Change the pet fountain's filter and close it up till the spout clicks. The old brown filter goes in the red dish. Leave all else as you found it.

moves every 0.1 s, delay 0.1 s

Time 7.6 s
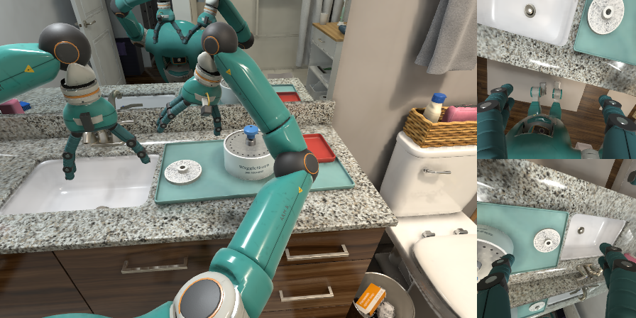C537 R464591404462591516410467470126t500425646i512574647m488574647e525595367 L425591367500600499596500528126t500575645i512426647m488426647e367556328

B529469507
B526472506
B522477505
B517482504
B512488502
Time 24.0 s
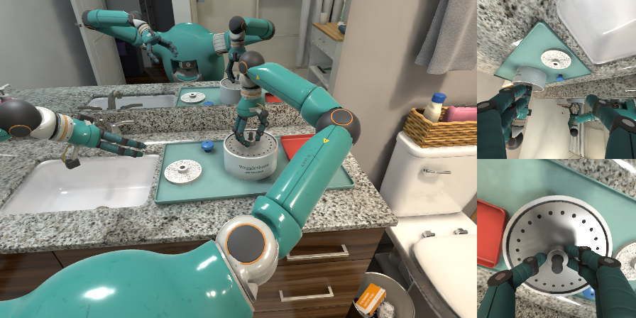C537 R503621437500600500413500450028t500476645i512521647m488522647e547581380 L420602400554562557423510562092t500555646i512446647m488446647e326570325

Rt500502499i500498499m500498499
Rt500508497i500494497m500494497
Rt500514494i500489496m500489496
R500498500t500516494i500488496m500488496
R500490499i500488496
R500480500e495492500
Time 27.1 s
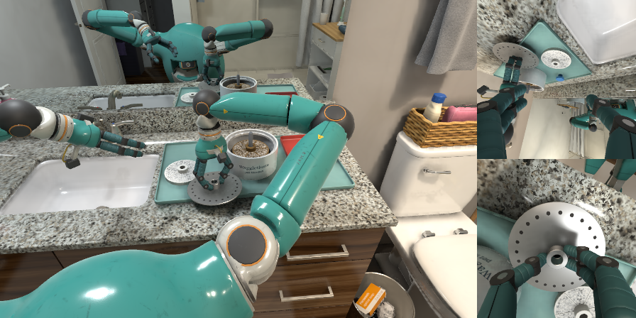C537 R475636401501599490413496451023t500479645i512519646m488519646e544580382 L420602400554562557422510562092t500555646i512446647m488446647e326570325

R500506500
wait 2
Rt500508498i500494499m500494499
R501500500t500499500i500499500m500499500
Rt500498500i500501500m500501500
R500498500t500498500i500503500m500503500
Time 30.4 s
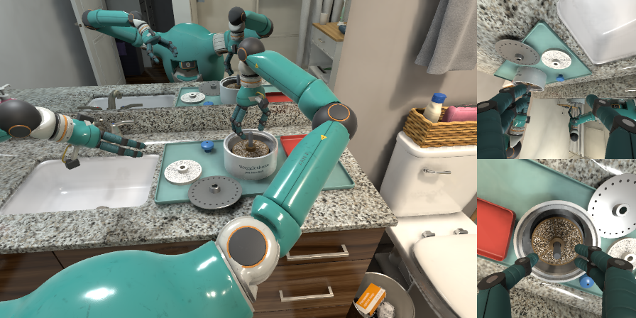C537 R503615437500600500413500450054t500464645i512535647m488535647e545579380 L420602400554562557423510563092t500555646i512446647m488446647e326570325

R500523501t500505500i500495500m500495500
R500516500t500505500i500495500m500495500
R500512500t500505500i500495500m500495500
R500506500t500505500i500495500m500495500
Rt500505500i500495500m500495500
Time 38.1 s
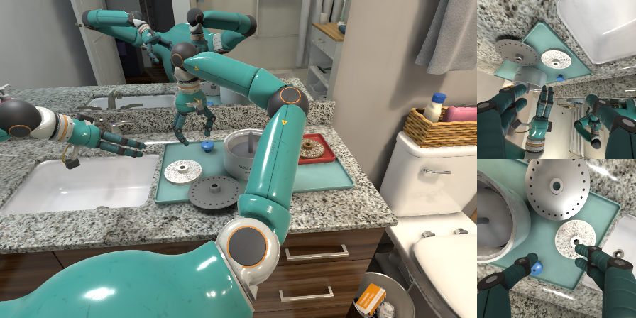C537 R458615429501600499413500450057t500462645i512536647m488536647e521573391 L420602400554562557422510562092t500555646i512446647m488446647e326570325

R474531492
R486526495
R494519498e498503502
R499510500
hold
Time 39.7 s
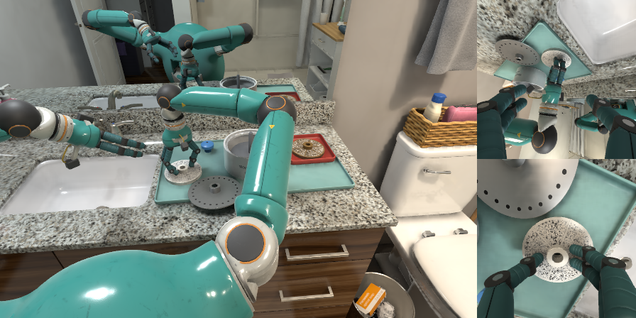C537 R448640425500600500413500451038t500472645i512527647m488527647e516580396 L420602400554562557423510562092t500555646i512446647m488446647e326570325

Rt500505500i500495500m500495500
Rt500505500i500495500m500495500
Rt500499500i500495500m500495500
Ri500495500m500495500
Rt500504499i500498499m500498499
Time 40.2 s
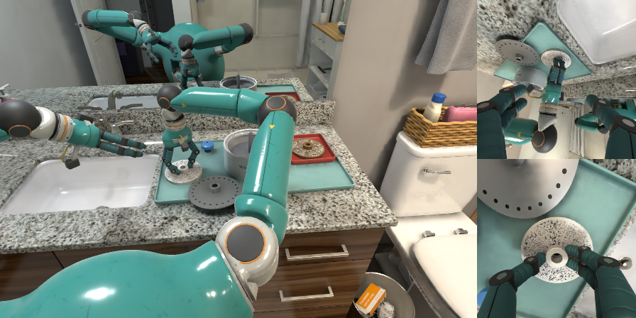C537 R448640425500600500413500451029t500475646i512521647m488521647e516580396 L420602400554562557423510562092t500555646i512446647m488446647e326570325

Rt500512497i500496499m500497499
R500499500t500517494i500493497m500493497
R500489500t500516495i500491497m500491497
R501477500i500489497m500489497
R508465502i500489496
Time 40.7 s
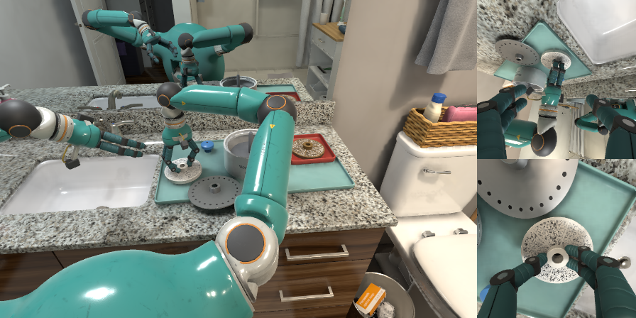C537 R448636425500600500413500451025t500479645i512521647m488521646e516580396 L420602400554562557423510562092t500555646i512446647m488446647e326570325

R517458504
R526458507
R534463509
R540468510
R543472511e523493488
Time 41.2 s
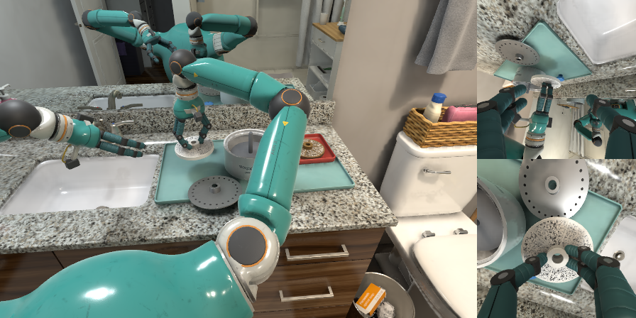C537 R461616428500600500413500450025t500479645i512520646m488521647e522574392 L420602400554562557423510562092t500555646i512446647m488446647e326570325

R545478511e523495488
R547481512
R548485513499500500500
R548488512
R545493511
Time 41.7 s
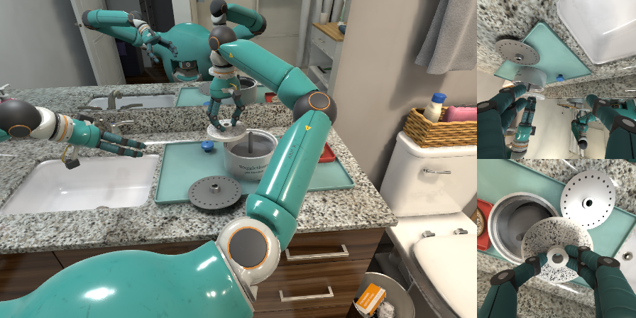C537 R487605434499600499413499450025t500479645i512520646m488521647e535573385 L420602400554562557423510562092t500555646i512446647m488446647e326570325

R540497510
R528503507
R515507504
R506505502
hold
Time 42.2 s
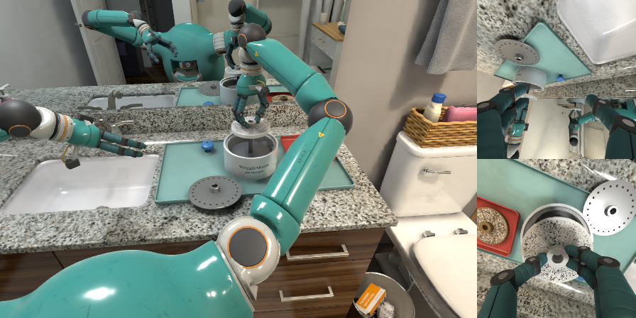C537 R503605437500600499413499450025t500479645i512520646m488521647e542576381 L420602400554562557423510562092t500555646i512446647m488446647e326570325

R500500500
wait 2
R499505500
R499510500
R500514501
R500517501
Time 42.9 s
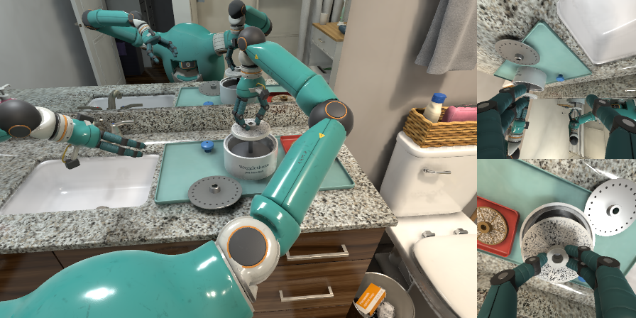C537 R503608437500600500413500450025t500479645i512520646m488521647e543577381 L420602400554562557423510562092t500555646i512446647m488446647e326570325

R500523500
R500528500e509507496
R500529500e508505496
R500527499
R500521500
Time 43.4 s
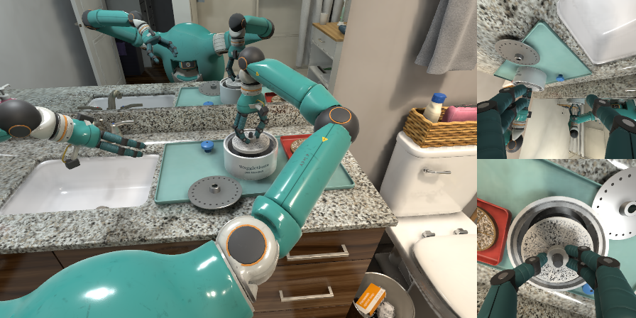C537 R503620437500600500413500450025t500479645i512520646m488521647e547580380 L420602400554562557423510562092t500555646i512446647m488446647e326570325

R500513500
R500506500
hold
R500500500
hold
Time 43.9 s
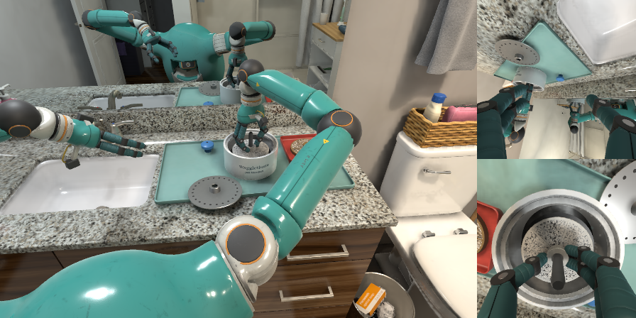C537 R503627437500600500413500451025t500479645i512520646m488521647e548582380 L420602400554562557423510562092t500555646i512446647m488446647e326570325

hold
Rt500507498i500494498m500494498
R500499500t500501500i500499500m500499500
Rt500499500i500501500m500502500
R500497500t500498500i500503500m500503500
R500488500t500497500i500504500m500504500
R499476500499500500500t500492500i500508500m500508500
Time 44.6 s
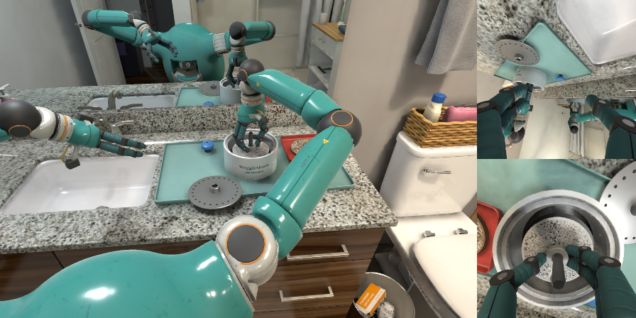C537 R503627437500600500413500451029t500476646i512522647m488523647e548582380 L420602400554562557423510562092t500555646i512446647m488446647e326570325

R500463500t500487500i500513500m500512500
R498456498498500499500
R489462485498500499500
R478473471498500499500
R472486462498500500500i500501500e499491496
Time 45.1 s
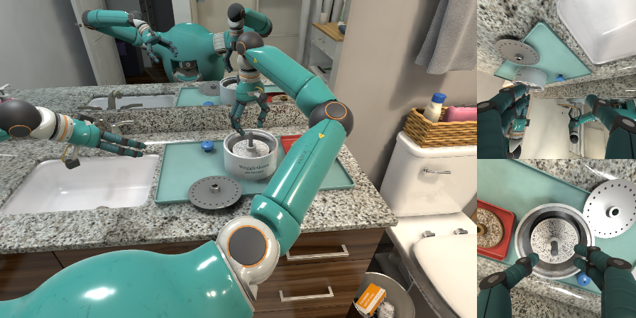C537 R501608435500600497413499450054t500464646i512535647m488535647e543577381 L420602400554562557422510562092t500555646i512446647m488446647e326570325

R470497460498500500500e500493496
R470507460498500500500e501496497
R470515461497500500500
R473525464497500500500
R477533468497500500500
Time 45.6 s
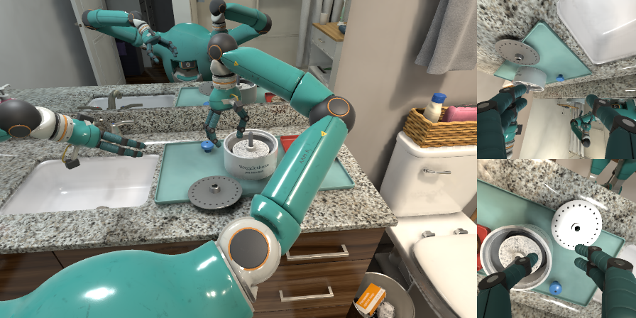C537 R484607414501600494413498450056t500463646i512536647m488536647e543574380 L420602400554562557423510562092t500555646i512446647m488446647e326570325

R484537478
R490537487498500500500
R495529494498500500500
R498520498498500501500
R500510499
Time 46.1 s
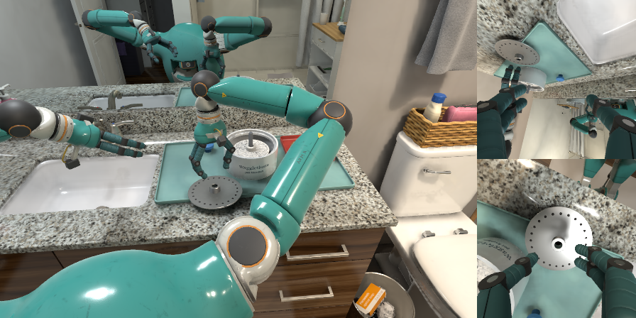C537 R475625403502599490413497450056t500463646i512536647m488536647e543577382 L420602400554562557423510562092t500555646i512446647m488446647e326570325

hold
hold
hold
hold
R500508499t500505500i500495500m500495500
R501517498
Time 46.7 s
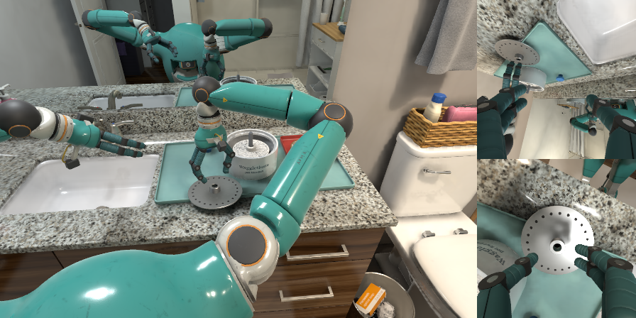C537 R475628403501599489413495451056t500463646i512536647m488536647e543578382 L420602400554562557423510562092t500555646i512446647m488446647e326570325

R501521498t500505500i500495500m500495500
R500520498t500505500i500495500m500495500e503502499
R500516498t500506500i500495500m500495500
R500511498501500501500t500506500i500495500m500494500
R500507499t500506500i500495500m500494500
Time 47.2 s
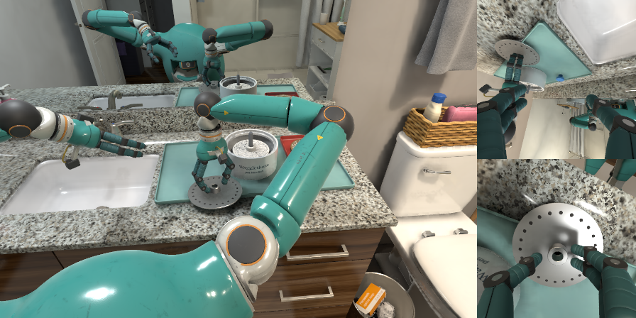C537 R475638402501599489413495451041t500470646i512529647m488528647e544580382 L420602400554562557423510562092t500555646i512446647m488446647e326570325

Rt500506500i500495500m500495500
Rt500506500i500495500m500494500
Rt500506500i500495500m500494500
Rt500501500i500495500m500494500
Ri500495500m500499500
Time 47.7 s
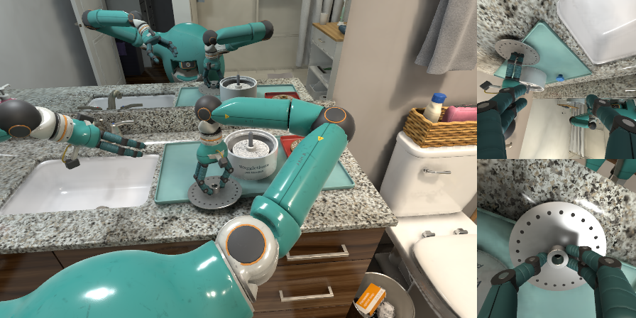C537 R475639402500599490413495451026t500479646i512522647m488521647e545581382 L420602400554562557423510562092t500555646i512446647m488446647e326570325

Rt500508497i500496498m500495498
Rt500515494i500493497m500491496
R500498500t500520492i500489496m500487495
R500489500t500518493
R500478499501500500500
R499465499t500516494i500488496
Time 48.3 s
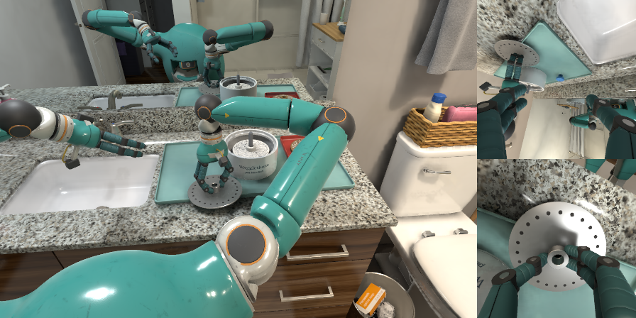C537 R475638402500599490413495451022t500480645i512520646m488520647e545580382 L420602400554562557423510562092t500555646i512446647m488446647e326570325

R499455500502500500500
R501452502502500500500
R504453506502500500500
R513463518e498490496
R522475531501500500500
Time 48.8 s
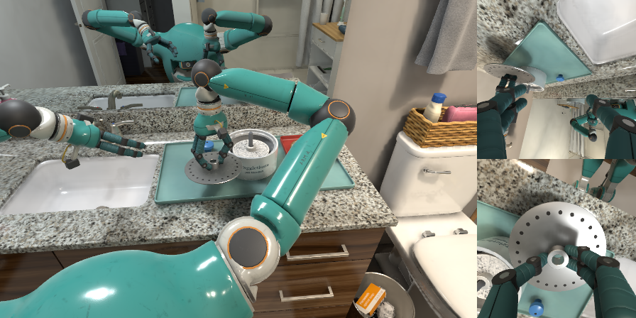C537 R476615403500600493413497450022t500480645i512520646m488520647e543575380 L420602400554562557423510562092t500555646i512446647m488446647e326570325

R528485538502500500500
R529492540502500500500
R529496540502500500500
R528498540503500499500
R526500537
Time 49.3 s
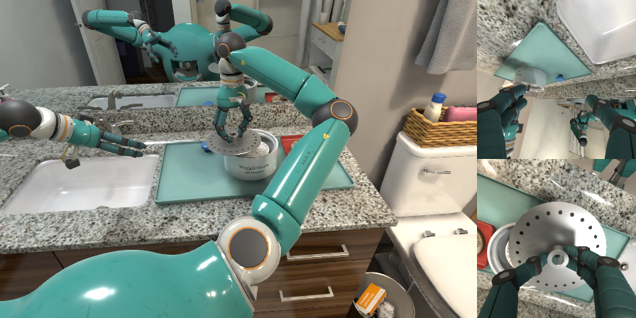C537 R491607422499600496413497450022t500480645i512520646m488520647e544575380 L420602400554562557422510562092t500555646i512446647m488446647e326570325

R523501532502500500500
R516501523502500500500
R510501514
R504500507
R501500502501500500500
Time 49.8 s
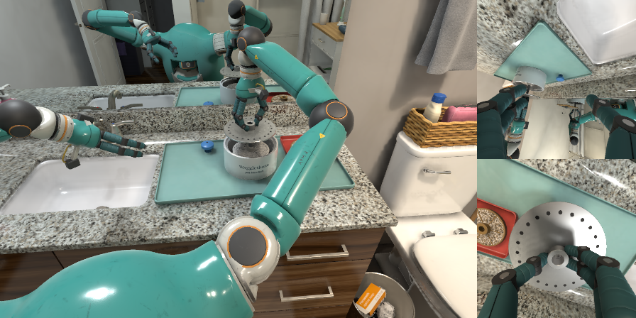C537 R502607436500600499413499450022t500480645i512520646m488520647e543577381 L420602400554562557422510562092t500555646i512446647m488446647e326570325

hold
hold
hold
R500505500
R500510500e503500498
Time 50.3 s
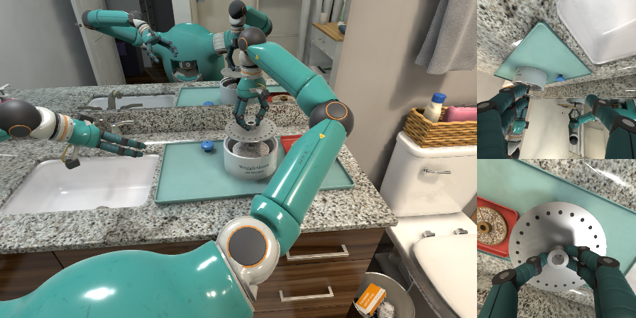C537 R503607437500600499413500450022t500480645i512520646m488520647e543577381 L420602400554562557423510562092t500555646i512446647m488446647e326570325

R500514500
R500515500
R500520500
R500523500
R500520500
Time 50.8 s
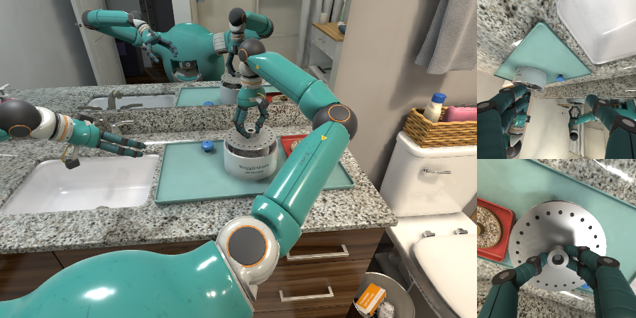C537 R503615437500600500413500450022t500480645i512520646m488520647e546579380 L420602400554562557423510562092t500555646i512446647m488446647e326570325

R500513500
R500506500
hold
hold
hold
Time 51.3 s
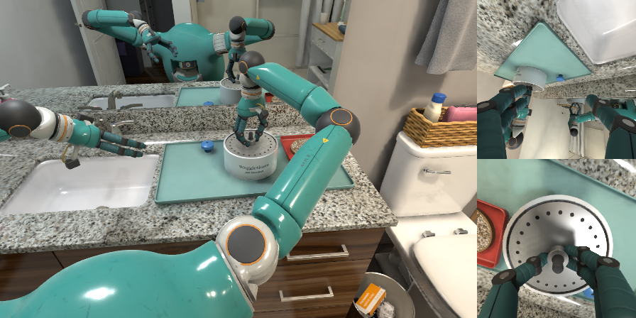C537 R503622437500600500413499450022t500480645i512520646m488520646e547581380 L420602400554562557423510562092t500555646i512446647m488446647e326570325

hold
Rt500508497i500494498m500493498
R500499500t500499500i500499500m500499500
Rt500499500i500502500m500502500
R500497500t500498500i500503500m500503500
R500488500t500497500i500504500m500504500
R499478500t500492500i500508500m500507500
R493469503t500484500i500515500m500515500
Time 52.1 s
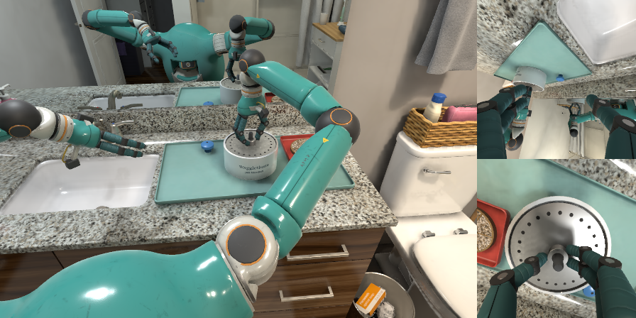C537 R503619437500600499413500450029t500477645i512523647m488523647e547580380 L420602400554562557423510562092t500555646i512446647m488446647e326570325

R485466508t500479500i500520500m500520500
R471478514e467485514
R459495520
R454506523
R454513522
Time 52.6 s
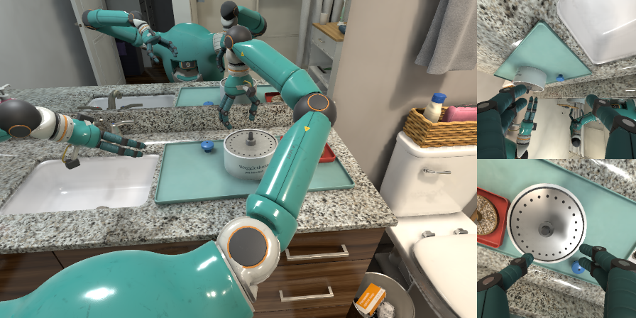C537 R491607443500600499413499450071t500455646i512544647m488543647e532574387 L420602400554562557422510562092t500555646i512446647m488446647e326570325

R456517521501500500500
R459521520
R466525517
R473528513
R485523508
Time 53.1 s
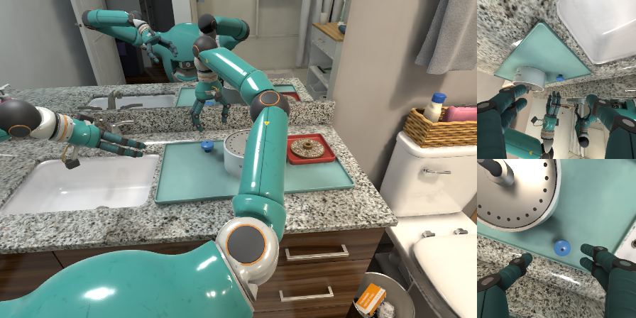C537 R469617455500600499413500450073t500454646i512545647m488544647e510578396 L420602400554562557422510562092t500555646i512446647m488446647e326570325

R494516504
R498508501
hold
hold
R501500500
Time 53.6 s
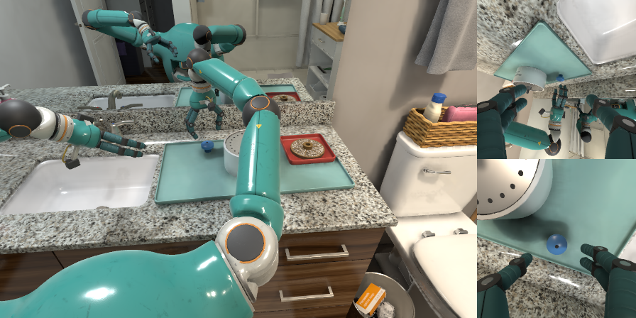C537 R465625458500600500413500450073t500454646i512545647m488544647e507581398 L420602400554562557423510562092t500555646i512446647m488446647e326570325

hold
hold
hold
R500510500t500505500i500495500m500495500
R500521500
R501527501t500505500i500495500m500495500
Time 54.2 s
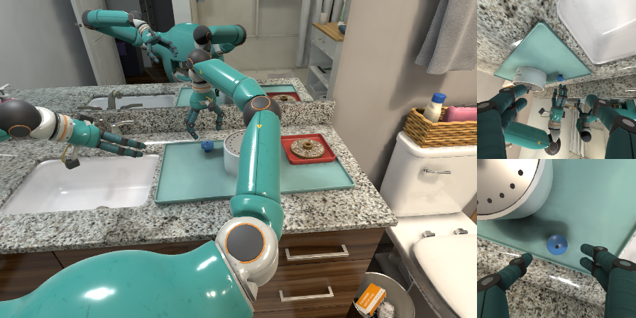C537 R465627458500600500413500450072t500455646i512544647m488544647e508582398 L420602400554562557423510562092t500555646i512446647m488446647e326570325

R501525501t500505500i500495500m500495500
R500520500t500505500i500495500m500495500
R499514500t500505500i500495500m500495500
R500507500t500505500i500495500m500495500
R500502500t500505500i500495500m500495500
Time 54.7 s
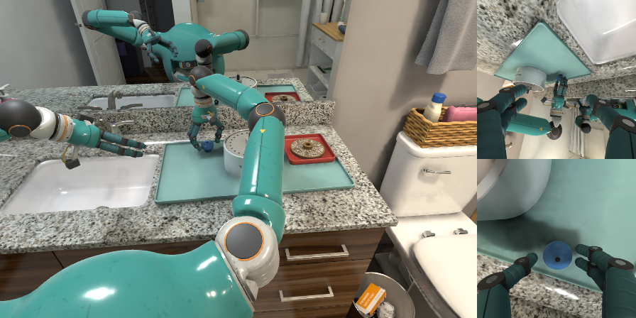C537 R465638458500600500413500450056t500463646i512536647m488536647e511587400 L420602400554562557423510562092t500555646i512446647m488446647e326570325

Rt500505500i500495500m500495500
Rt500505500i500495500m500495500
Rt500505500i500495500m500494500
Rt500505500i500495500m500494500
Rt500502500i500495500m500494500
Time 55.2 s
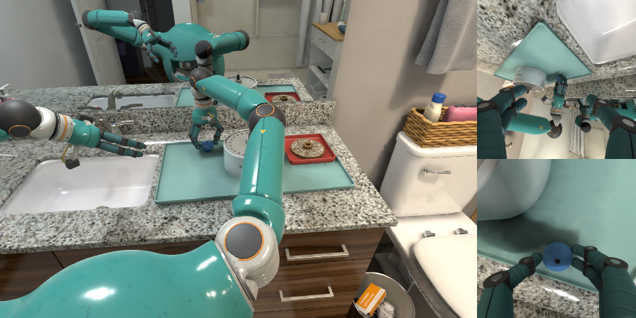C537 R465639458500600500413500450042t500470646i512529647m488529647e511587400 L420602400554562557423510562092t500555646i512446647m488446647e326570325

Rt500508498i500495499m500494498
Rt500524491i500484495m500483494
Rt500537483i500473490m500473490
R500498500t500539480i500470488m500470488
R500489500i500469488m500468487
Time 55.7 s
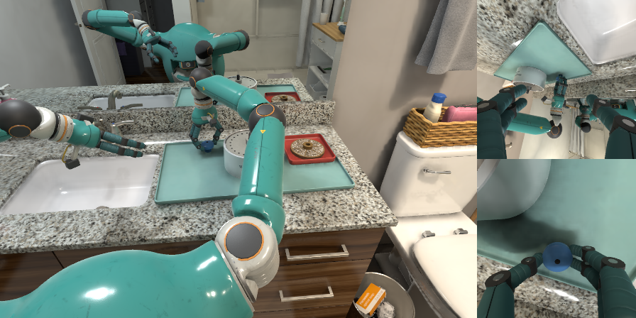C537 R465639458500600500413500450036t500473645i512527646m488526647e511587400 L420602400554562557423510562092t500555646i512446647m488446647e326570325

R500478500
R501465499
R504455498
R507450496
R512451494
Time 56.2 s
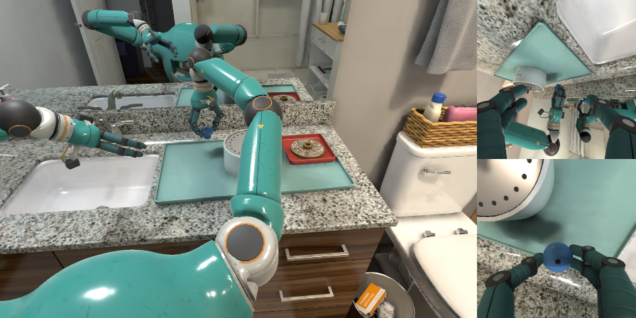C537 R466622457500600500413499450035t500474645i512527646m488526646e508581398 L420602400554562557423510562092t500555646i512446647m488446647e326570325

R519455491
R526459488e514479489
R534469484
R540479480
R543493478
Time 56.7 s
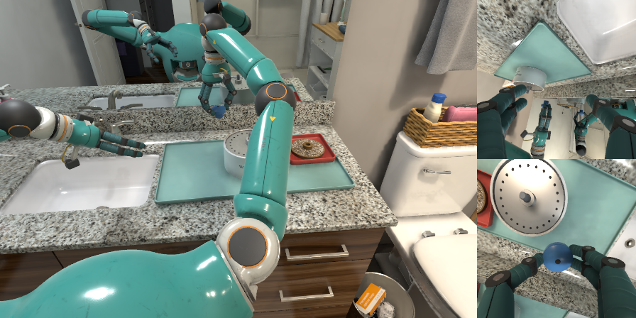C537 R479600450500600500413500450035t500474645i512527646m488526646e514571392 L420602400554562557423510562092t500555646i512446647m488446647e326570325

R544502478
R540509480
R533512483
R524511488
R515508493
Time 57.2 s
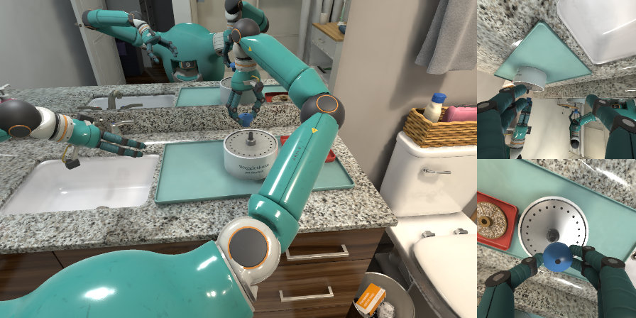C537 R500603438500600500413500450035t500474645i512527646m488526646e538574383 L420602400554562557423510563092t500555646i512446647m488446647e326570325

R507505497
hold
R500500500
hold
hold
R500505500
